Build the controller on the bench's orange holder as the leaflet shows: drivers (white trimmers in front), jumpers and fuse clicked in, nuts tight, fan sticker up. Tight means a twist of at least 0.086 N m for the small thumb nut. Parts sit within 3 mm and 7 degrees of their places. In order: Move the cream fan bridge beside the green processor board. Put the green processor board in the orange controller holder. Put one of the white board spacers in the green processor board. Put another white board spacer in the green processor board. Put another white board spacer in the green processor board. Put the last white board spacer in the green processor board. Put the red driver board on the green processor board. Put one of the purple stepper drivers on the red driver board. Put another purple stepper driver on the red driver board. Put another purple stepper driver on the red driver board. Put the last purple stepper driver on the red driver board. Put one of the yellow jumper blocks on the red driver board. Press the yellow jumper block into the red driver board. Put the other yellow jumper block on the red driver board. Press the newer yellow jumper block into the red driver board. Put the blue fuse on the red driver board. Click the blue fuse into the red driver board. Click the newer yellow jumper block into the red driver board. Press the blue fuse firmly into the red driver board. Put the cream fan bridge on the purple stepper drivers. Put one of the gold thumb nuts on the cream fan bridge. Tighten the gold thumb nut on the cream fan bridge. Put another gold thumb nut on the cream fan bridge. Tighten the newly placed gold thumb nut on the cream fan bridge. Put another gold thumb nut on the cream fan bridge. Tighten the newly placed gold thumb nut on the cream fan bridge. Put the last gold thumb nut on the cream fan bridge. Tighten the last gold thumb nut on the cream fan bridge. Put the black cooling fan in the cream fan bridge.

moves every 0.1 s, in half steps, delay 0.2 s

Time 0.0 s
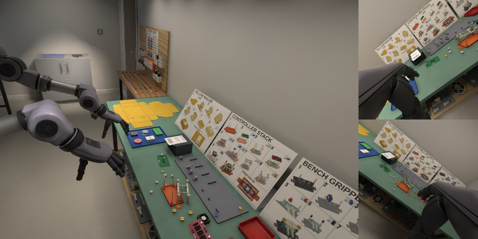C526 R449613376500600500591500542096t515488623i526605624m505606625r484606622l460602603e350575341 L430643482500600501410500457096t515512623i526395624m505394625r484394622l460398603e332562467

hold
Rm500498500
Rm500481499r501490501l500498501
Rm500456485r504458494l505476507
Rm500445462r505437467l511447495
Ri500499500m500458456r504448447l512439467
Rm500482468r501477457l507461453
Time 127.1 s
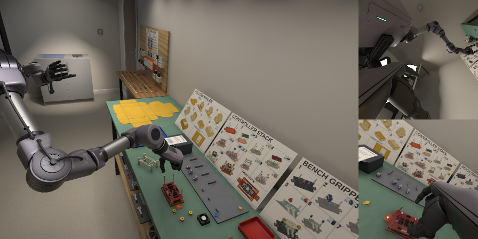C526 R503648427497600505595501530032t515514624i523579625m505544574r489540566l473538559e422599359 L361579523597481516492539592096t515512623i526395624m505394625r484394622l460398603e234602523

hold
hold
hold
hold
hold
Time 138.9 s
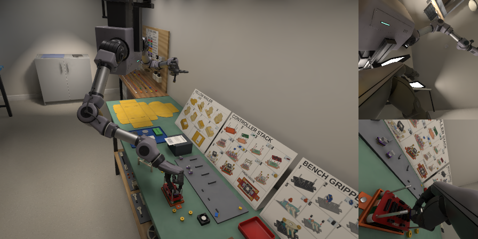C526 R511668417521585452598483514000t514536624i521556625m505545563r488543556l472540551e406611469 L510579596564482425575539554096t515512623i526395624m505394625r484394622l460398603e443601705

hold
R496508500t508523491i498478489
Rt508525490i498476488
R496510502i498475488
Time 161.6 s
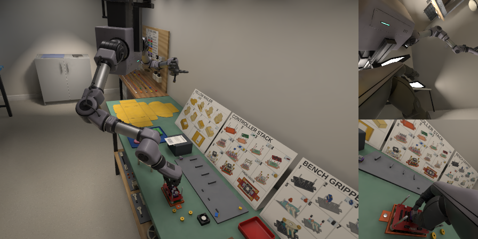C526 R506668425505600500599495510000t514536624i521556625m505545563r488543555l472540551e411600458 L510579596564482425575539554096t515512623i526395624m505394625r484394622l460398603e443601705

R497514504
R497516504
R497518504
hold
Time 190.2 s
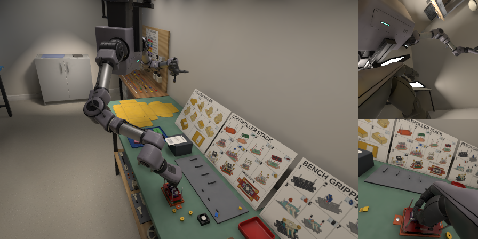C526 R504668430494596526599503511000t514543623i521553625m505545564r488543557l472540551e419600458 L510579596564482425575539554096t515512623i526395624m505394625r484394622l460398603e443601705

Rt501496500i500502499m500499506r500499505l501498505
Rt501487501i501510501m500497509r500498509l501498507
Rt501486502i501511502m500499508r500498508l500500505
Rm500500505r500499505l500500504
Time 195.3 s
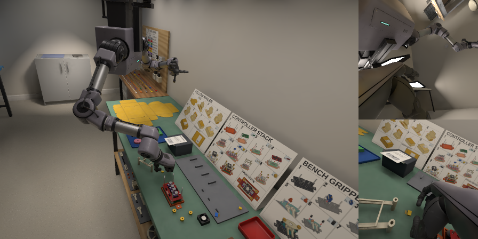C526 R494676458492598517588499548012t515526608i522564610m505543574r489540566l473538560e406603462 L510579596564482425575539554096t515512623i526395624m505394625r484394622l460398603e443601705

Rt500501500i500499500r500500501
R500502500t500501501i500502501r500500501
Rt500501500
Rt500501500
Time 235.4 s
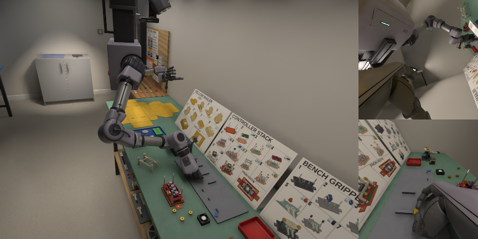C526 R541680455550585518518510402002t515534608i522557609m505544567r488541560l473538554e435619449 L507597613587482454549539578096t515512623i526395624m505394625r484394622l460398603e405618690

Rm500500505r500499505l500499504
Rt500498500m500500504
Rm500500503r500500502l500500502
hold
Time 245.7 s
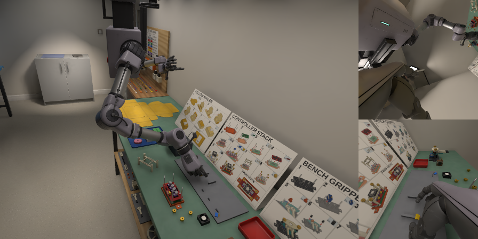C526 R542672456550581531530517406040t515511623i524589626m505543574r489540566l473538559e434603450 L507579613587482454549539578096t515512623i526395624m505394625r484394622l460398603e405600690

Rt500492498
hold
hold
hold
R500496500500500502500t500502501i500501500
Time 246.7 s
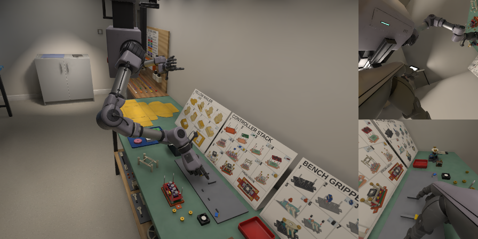C526 R542671455547584529529516406063t515492624i525596626m505543574r489540566l473538559e435604450 L507579613587482454549539578096t515512623i526395624m505394625r484394622l460398603e405600690

R505498505480502531500t500505499i499489500
R505498507478502535500t500506499i499489500
R505498507478502535500t500508500i499489500
R505500507476502537500t500511500i499489500
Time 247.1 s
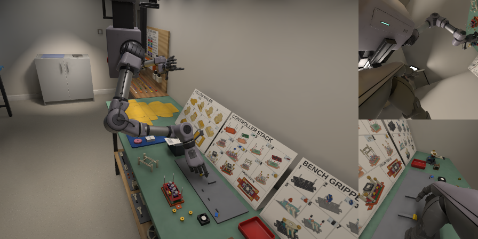C526 R542671456530594518525510404045t515504625i524584626m505543574r489540566l473538559e440612457 L507579613587482454549539578096t515512623i526395624m505394625r484394622l460398603e405600690

R505500507477502539500t500510500i499489500
R505500507478502537500t500509500i499489500
R505500505476502537500t500508500i500494500
R505502505476502537500t500509500i500496500
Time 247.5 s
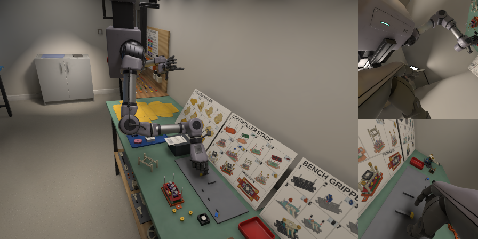C526 R542671457504600502522501403027t515515625i523570626m505543574r489540566l473538559e452623472 L507579614587482454549539578096t515512623i526395624m505394625r484394622l460398603e405600690

R505502507478502533500t500510500
R505502505481502528500t500502499i500495498
R502502504485502524500t499500500i500499500
R502500504488500520500t499502500i500501500
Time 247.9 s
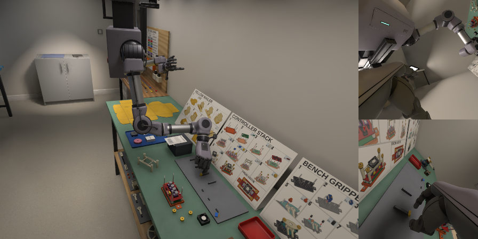C526 R542671457478596486522491403014t515525625i522563626m505543574r489540566l473538559e464628487 L507579614587482454549539578096t515512623i526395624m505394625r484394622l460398603e405600690

R500500504494500513500t500502500i500500501
R500502500495500507500t501508498i500494498m500500498r500500498l500500498
Rt500502500i500501500m500500501r500500501l500499500
Rm500500501r500500501
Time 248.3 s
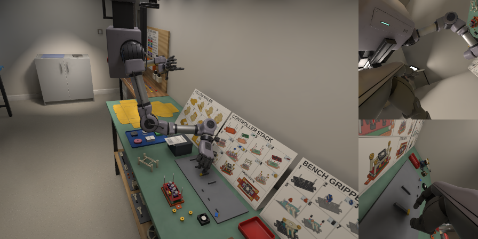C526 R542671458464591478523486404011t515527624i522563626m505543574r489540566l473538559e471628493 L507579614587482454549539578096t515512623i526395624m505394625r484394622l460398603e405600690

Rl500500501
hold
R502502500500502502500
R504512498500504504500t500501500
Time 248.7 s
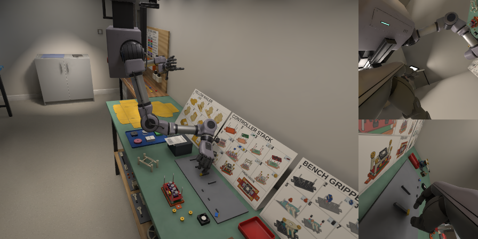C526 R541671458463590477523485404009t515529624i522563626m505543574r489540566l473537559e472628494 L507579613587482454549539578096t515512623i526395624m505394625r484394622l460398603e405600690

R508524497499506504500
R506524497
R501520496t500502500i500498500
R498512496t500505500i499495500
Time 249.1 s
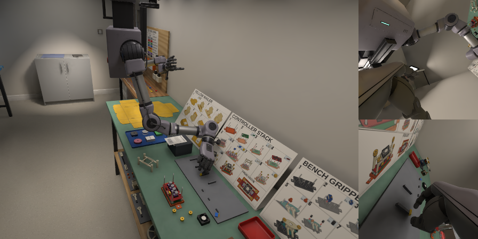C526 R542673457460589478521485403009t515530624i522563626m505543574r489540566l473538559e474628495 L507579613587482454549539578096t515512623i526395624m505394625r484394622l460398603e405600690

R498506498t500505500
R500504500t500505500i499495500
R500502500t500505500i499494500
Rt501503499i500496499
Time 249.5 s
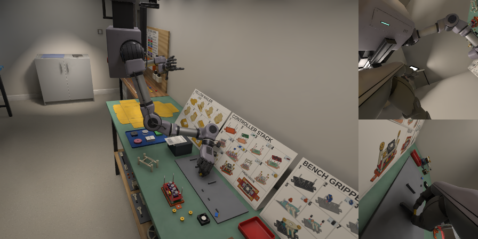C526 R542676457460589477521485403003t515534624i522560626m505543574r489540566l473538559e475628496 L507579613587482454549539578096t515512623i526395624m505394625r484394622l460398603e405600690

Rt502510496i499489495m500500498r500500498l500500498
Rt503518493i499483491m500500497r500500497
Rt503520492i499481491m500500497l500500497
Rm500500497r500500497
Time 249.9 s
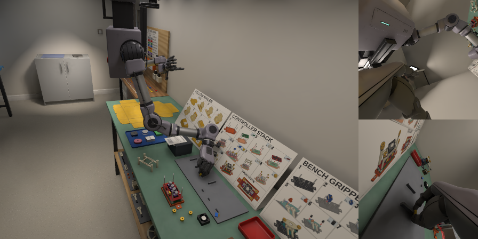C526 R542677457460589477521485403000t515535624i521557626m505543574r489540566l473538559e475628496 L507579613587482454549539578096t515512623i526395624m505394625r484394622l460398603e405600690

R500494498m500500497r500500497l500500498
R500486500m500500497l500500498
R500476500m500500497r500500497l500500498
R500470500
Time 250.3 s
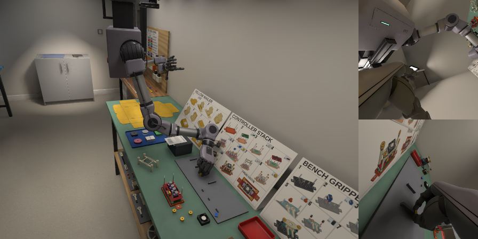C526 R542676457460589477521485403000t512537623i521556625m505544570r489540562l473538556e475628495 L507579614587482454549539578096t515512623i526395624m505394625r484394622l460398603e405600690

R500474500t507518494m500500497r500501497l500501498
R500482500
R500492500m500500497r500501498l500501498
R502498498
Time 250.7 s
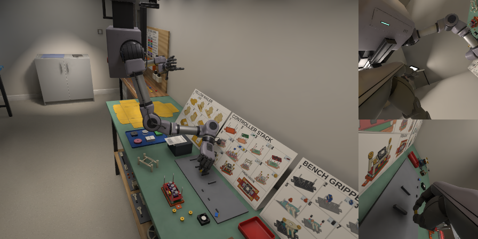C526 R542671457460589477521485403000t512537623i521556625m505544567r489540559l473538554e474627494 L507579613587482454549539578096t515512623i526395624m505394625r484394622l460398603e405600690

R503498496502498502500
R505496493t506519493m500501499r500501499l500501499
R507494493504496500500
R509494491504494500500
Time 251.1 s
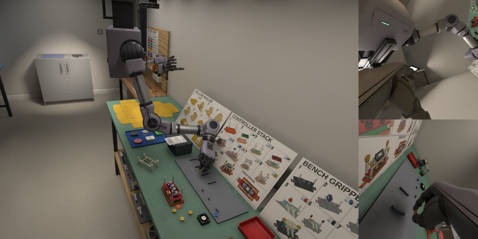C526 R542670456460589478521485403000t513536624i521556625m505544564r488541557l473539552e475627493 L507579614587482454549539578096t515512623i526395624m505394625r484394622l460398603e405600690

R511494489504492501500
R514492486506492501500
R516490486506492501500
R516488484506490501500
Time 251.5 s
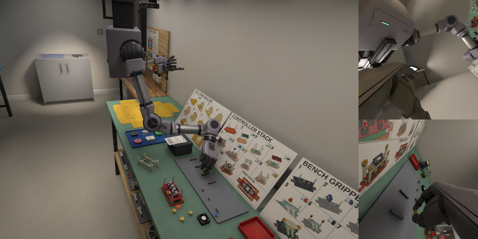C526 R544668454460589479526488404000t514536624i521557625m505545563r488542556l472540551e475626491 L507579613587482454549539578096t515512623i526395624m505394625r484394622l460398603e405600690

R518486484508488501500
R518484482508486501500
R522482479508484501500
R524482479508484501500
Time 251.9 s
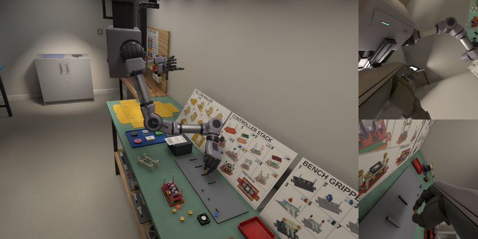C526 R548666451461590481533494406000t514536624i521557625m505545563r488542556l472540551e477624487 L507579614587482454549539578096t515512623i526395624m505394625r484394622l460398603e405600690

R524478479510482501500
R525476477510480501500
R525474477508478503500
R527470476508476503500
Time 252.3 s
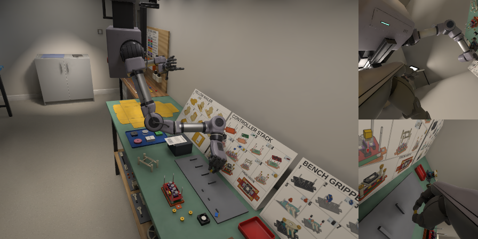C526 R553662447462591482544500410000t514536624i521557625m505545563r488542556l472540551e478621481 L507579614587482454549539578096t515512623i526395624m505394625r484394622l460398603e405600690

R527468476510476501500
R529466476510474501500
R527464476508472501500
R528462478508470501500
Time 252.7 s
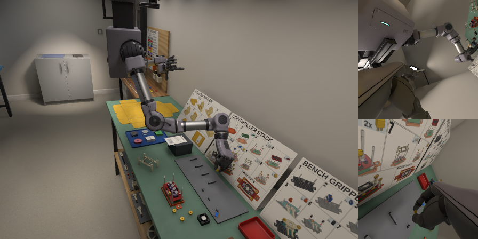C526 R559656442464591482559507420000t514536624i521557625m505545563r488542556l472540551e480617475 L507579614587482454549539578096t515512623i526395624m505394625r484394622l460398603e405600690

R526462479508468503500
R526460479506464503500
R524460481506464503500
R520462483504464503500
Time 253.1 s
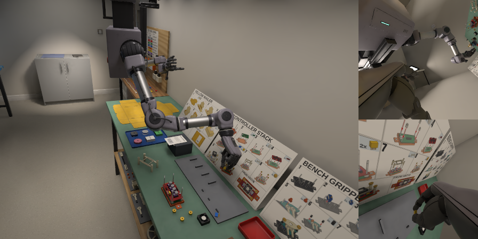C526 R565648437466592480575513436000t514536624i521557625m505545563r488542556l472540551e481611467 L507579614587482454549539578096t515512623i526395624m505394625r484394622l460398603e405600690

R516464486504464503500
R512466486504466503500
R510468487504464503500
R509472489503464506500t507519492r500501500l500501500
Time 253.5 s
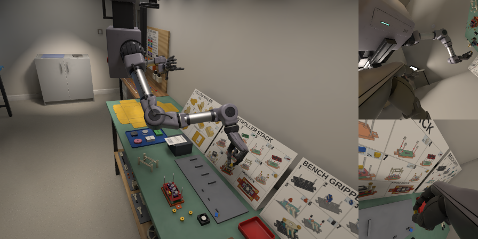C526 R570639433470592474589518459000t514536624i521557625m505545563r488542556l472540551e482604459 L507579613587482454549539578096t515512623i526395624m505394625r484394622l460398603e405600690

R505474491503464506500
R503478494503464506500
R499482494503464508500
R497486494503466508500
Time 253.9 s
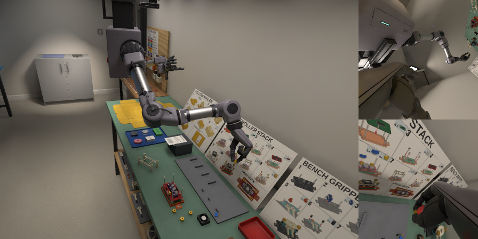C526 R571633430474591468596522485000t515536624i521557625m505545563r488543556l472540551e481597452 L507579614587482454549539578096t515512623i526395624m505394625r484394622l460398603e405600690

R495490495503466508500
R491492495503466508500
R488496497503466510500
R486500498503468510500
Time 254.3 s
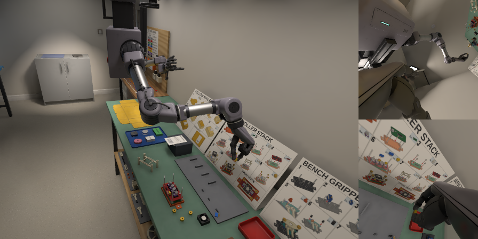C526 R571630429478590463595528511000t516536624i521557625m505545563r488543556l472541551e479590446 L507579614587482454549539578096t515512623i526395624m505394625r484394622l460398603e405600690

R484504498503468510500t504519493
R482508498503468510500
R478510499505468511500
R476514499505470511500
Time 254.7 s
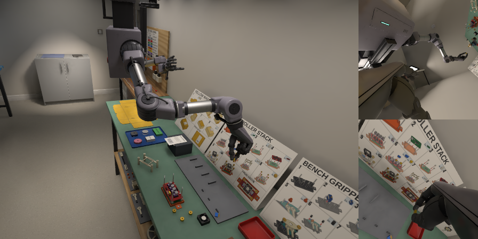C526 R568630428481590460587534535000t516536624i521557625m505545563r488543556l472541551e476584442 L507579613587482454549539578096t515512623i526395624m505394625r484394622l460398603e405600690

R473516497505470511500
R469520498505470511500
R468522498508472513500
R464524498510472513500
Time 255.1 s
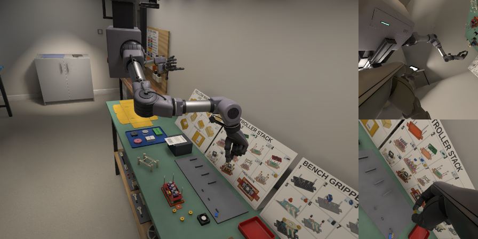C526 R563633428483589458573539555000t515536624i521557625m505545563r488543556l472541551e474578439 L507579613587482454549539578096t515512623i526395624m505394625r484394622l460398603e405600690

R462526499509472511500
R460526499509472511500
R458526499510474513500
R455528497512476513500
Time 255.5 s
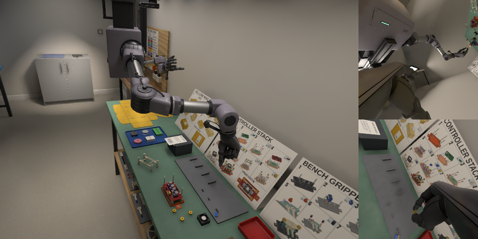C526 R555638428485590460556541572000t515536624i521557625m505545563r488543556l472541551e472573436 L507579613587482454549539578096t515512623i526395624m505394625r484394622l460398603e405600690

R453530496512476513500
R449530498513476510500
R449528498513478510500
R447528496513480510500
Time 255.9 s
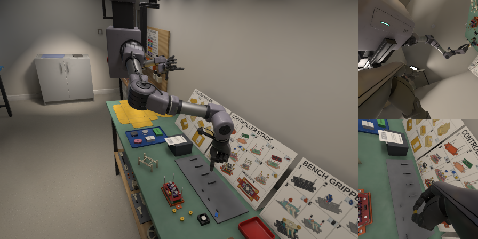C526 R546644427484592464537540584000t515536624i521557625m505545563r488543556l472541551e470570435 L507579613587482454549539578096t515512623i526395624m505394625r484394622l460398603e405600690

R445528499515482510500
R445526497515482508500
R447524496515484508500
R449520496513486506500
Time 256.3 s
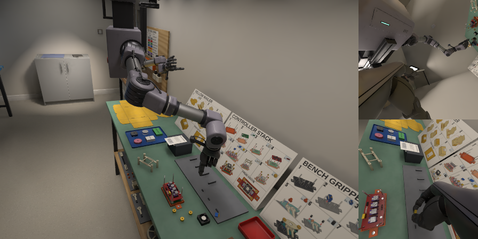C526 R535651427482594471521532592000t515536624i521557625m505545563r488543556l472541551e469566433 L507579614587482454549539578096t515512623i526395624m505394625r484394622l460398603e405600690

R451520498513486504500
R453518498513488504500
R455516497513490504500
R459512497513490504500
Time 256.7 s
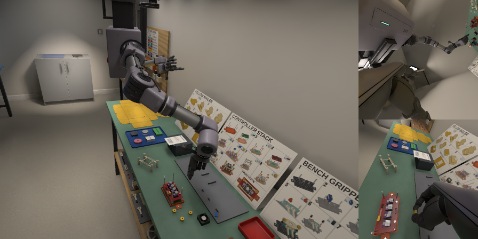C526 R523656427481596478508524597000t515536624i521557625m505545563r488543556l472541551e469562432 L507579613587482454549539578096t515512623i526395624m505394625r484394622l460398603e405600690

R463510496510492503500
R463510496510494501500
R467508496510494501500t503519493
R469508498508494501500
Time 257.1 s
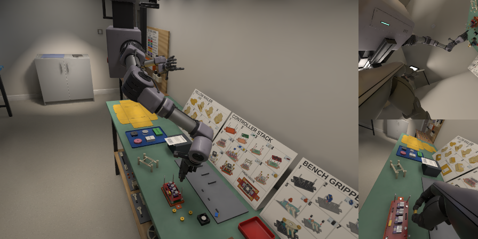C526 R514659426480597486501515599000t515536624i521557625m505545563r488543556l472541551e468560432 L507579614587482454549539578096t515512623i526395624m505394625r484394622l460398603e405600690

R472508499508494501500
R475506497506496501500
R477504497506498501500
R482502498506498499500
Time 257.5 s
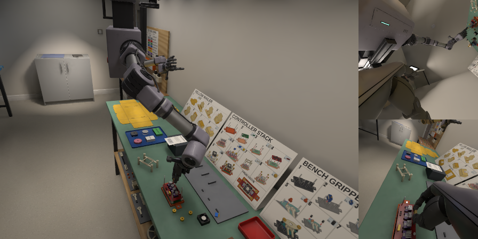C526 R508661426481598491496508600000t513537624i521557625m505545563r488543556l472541551e468559432 L507579613587482454549539578096t515512623i526395624m505394625r484394622l460398603e405600690

R484502498506496499500
R486502498
Rt506518494
R498500500
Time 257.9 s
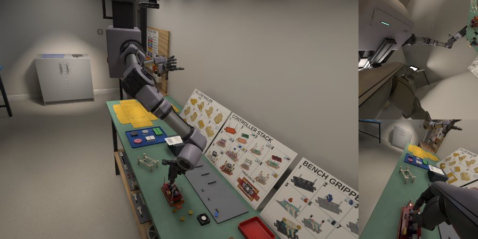C526 R504662426481598495494504600000t513537624i521557625m505545563r488543556l472541551e468558432 L507579613587482454549539578096t515512623i526395624m505394625r484394622l460398603e405600690

hold
hold
R496502500502500500500
R492502499504498498500
